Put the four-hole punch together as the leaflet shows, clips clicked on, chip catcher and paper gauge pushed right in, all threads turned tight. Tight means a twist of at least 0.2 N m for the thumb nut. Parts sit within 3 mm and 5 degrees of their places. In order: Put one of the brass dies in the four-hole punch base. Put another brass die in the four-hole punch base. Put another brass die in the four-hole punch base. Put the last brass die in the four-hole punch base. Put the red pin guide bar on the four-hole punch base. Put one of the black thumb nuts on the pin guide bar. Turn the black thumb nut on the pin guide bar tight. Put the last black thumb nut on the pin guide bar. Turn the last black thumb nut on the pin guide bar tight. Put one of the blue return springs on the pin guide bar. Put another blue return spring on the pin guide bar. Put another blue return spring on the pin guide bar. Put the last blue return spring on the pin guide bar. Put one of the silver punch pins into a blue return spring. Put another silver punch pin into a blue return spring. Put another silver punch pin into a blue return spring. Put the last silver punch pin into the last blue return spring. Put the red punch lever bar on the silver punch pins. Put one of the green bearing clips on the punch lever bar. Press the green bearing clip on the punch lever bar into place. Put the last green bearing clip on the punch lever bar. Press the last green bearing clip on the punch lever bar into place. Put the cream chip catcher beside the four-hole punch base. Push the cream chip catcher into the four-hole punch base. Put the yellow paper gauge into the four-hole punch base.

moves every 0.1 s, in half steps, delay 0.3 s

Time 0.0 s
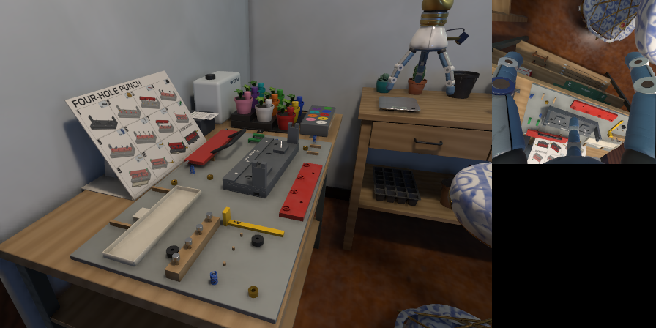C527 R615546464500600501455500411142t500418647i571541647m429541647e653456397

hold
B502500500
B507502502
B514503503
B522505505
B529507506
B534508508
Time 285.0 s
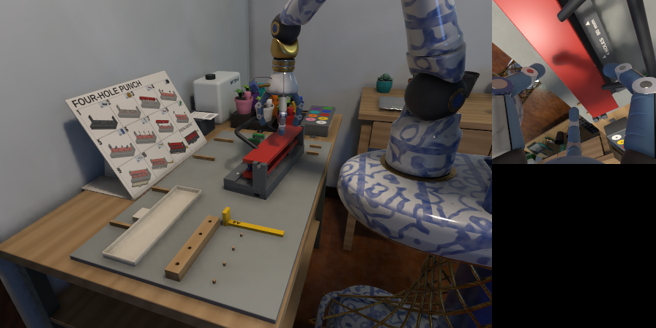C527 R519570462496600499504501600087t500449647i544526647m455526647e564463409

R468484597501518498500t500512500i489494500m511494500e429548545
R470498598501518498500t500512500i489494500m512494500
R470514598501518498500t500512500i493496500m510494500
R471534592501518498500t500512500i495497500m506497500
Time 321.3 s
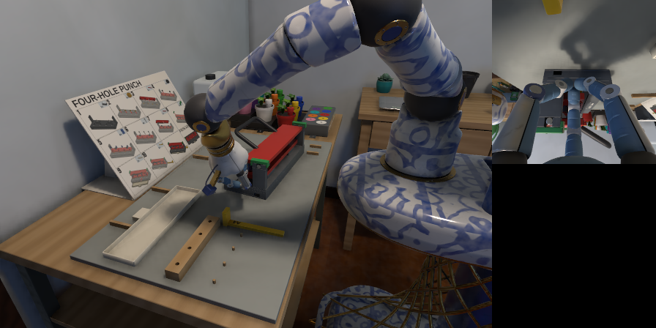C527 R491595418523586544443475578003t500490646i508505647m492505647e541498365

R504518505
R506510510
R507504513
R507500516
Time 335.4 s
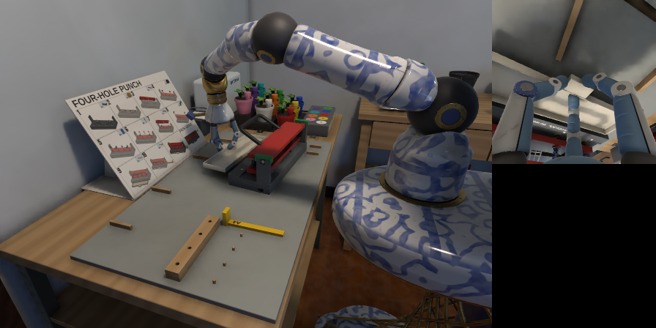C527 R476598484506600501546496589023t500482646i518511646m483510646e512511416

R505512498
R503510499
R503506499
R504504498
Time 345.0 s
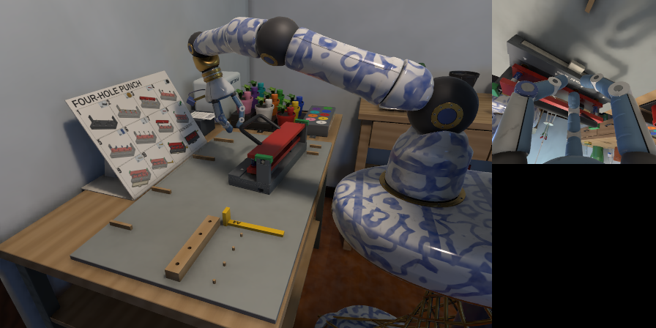C527 R485576477531594484546500589022t500481647i516510647m484509647e514513424

R499494392503496506500
R500514394502496508500
R499526396502496508500
R501534397503496506500
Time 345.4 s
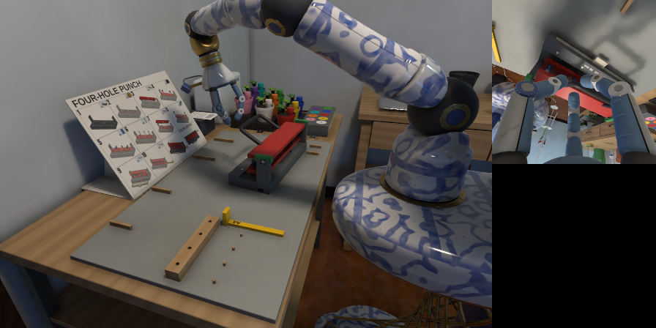C527 R484566458527595487544500590022t500481647i516510647m483509647e516497405

R501540397505496507500e524478417
R500544399504496509500e524484422
R499546401504496509500
R500546403503496506500
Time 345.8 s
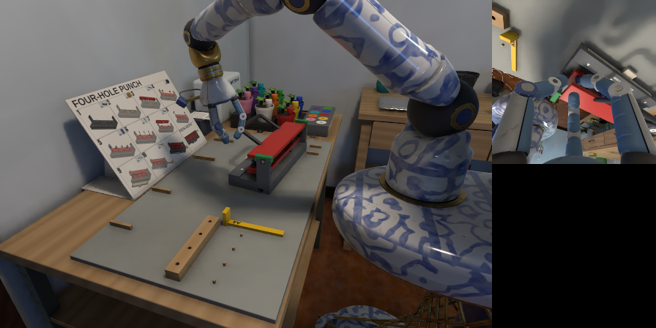C527 R484572437522597490541501591022t500481647i516510647m483510647e521488386

R501548402503496506500
R501544402502496508500
R500538406502498508500
R500528419503498506500e526500450
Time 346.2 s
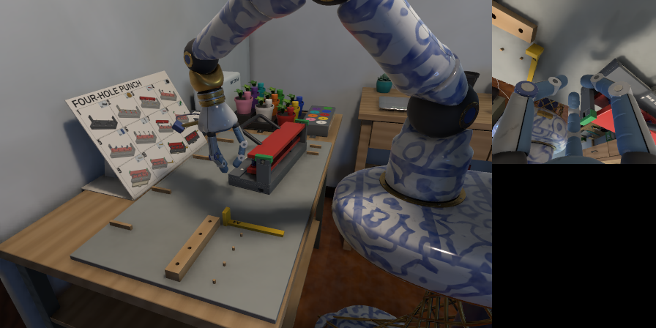C527 R483583413516599494538500593022t500481647i516510647m483510647e527485368

R500518438503498506500e521502459
R500508463
hold
hold
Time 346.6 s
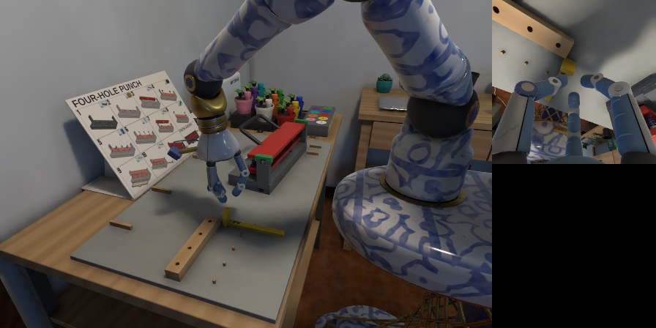C527 R483589397511599496536500593022t500481647i516510647m483510647e531485360

hold
R496516500
R494534499
R494540499
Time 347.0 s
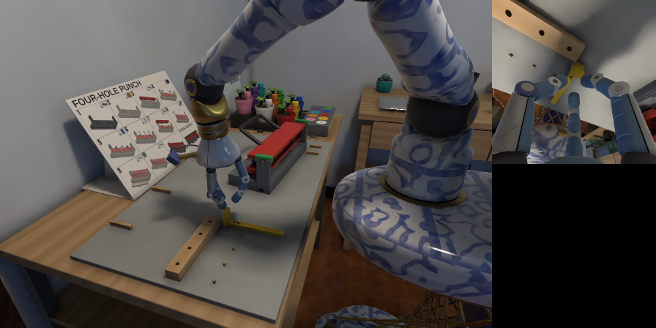C527 R483590394510599496536500593022t500481647i516510647m483510647e533485357

R497534501
R500526500
R502520501
R502510501
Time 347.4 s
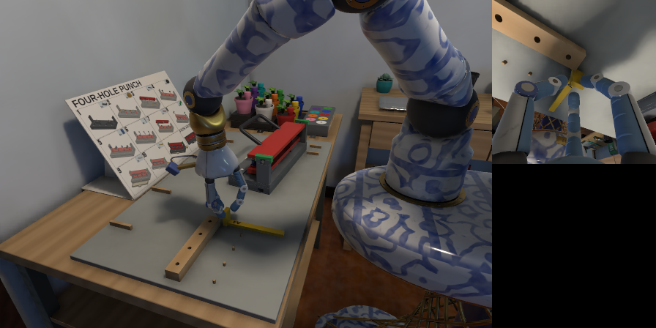C527 R482596394510599496536500593022t500481647i516510647m483510647e530488357

hold
hold
Rt500502499i493496500m507496500
hold
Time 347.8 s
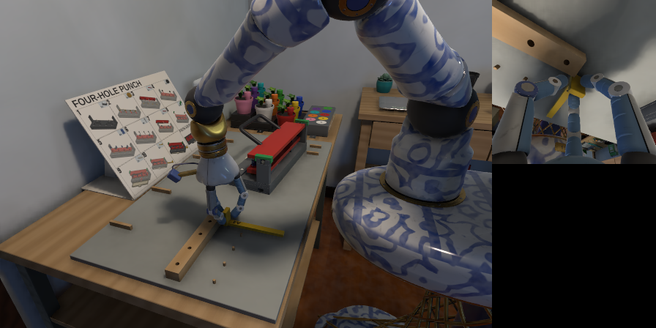C527 R482600394510599496536500593022t500481647i516510647m483510647e528490357

Rt500501500i493496500m507496500
Ri496497499
Ri493496498m507497498
Ri491495496m510496496
Ri489495495m512496495
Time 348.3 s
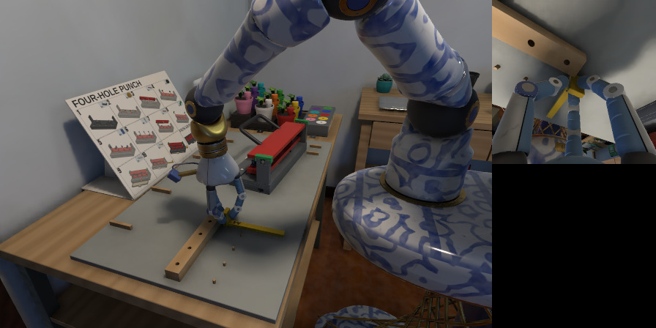C527 R482600394510599496536500593013t500482647i512506648m488506648e528489357

Ri487497494m514497494
Rt500501500i485498493m515498493
Rt500502499i484500493m516500493
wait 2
R500482500498496499500
R500464500500490500500t500500501i496501498m503500498
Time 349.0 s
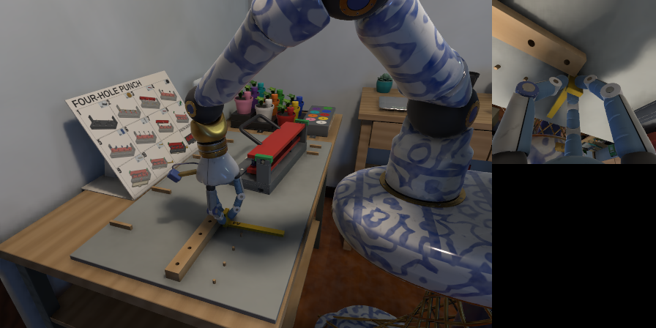C527 R482600394510599496536500593011t500482647i511504648m490504648e528489357

R503464499499480502500i495501497m504500497
R505474498499468502500i493501496m504501497
R504484498499462502500i491500495m507500496
R504488498501462503500t500500499i489499495m510499495
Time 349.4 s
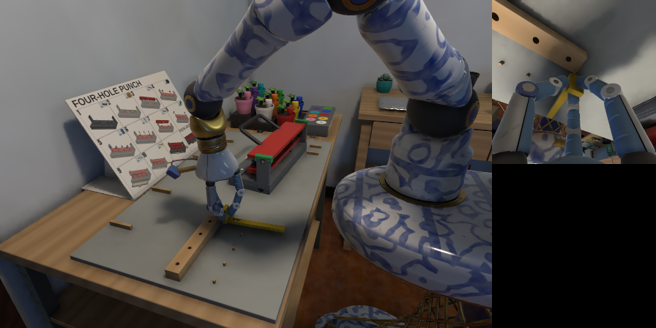C527 R482596394510599496533500594011t500483647i511505648m490505648e530487357

R505492498502460501500i488498495m513498494
R506494497500460500500e511490501
R506496497500462500500
R505496498500462500500
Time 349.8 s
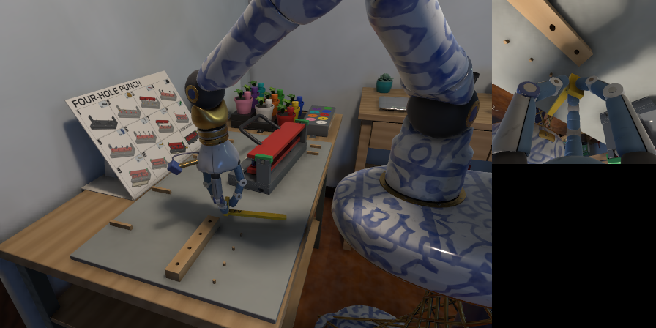C527 R483592394509600499505501600012t500483647i510506646m488506647e534482359

R505496498500462500500i498498500m506498499
R505498498500462500500i497498500m508498499
R505500498500462500500i496497500m508499500
R505502498500462500500i492497498m510498498
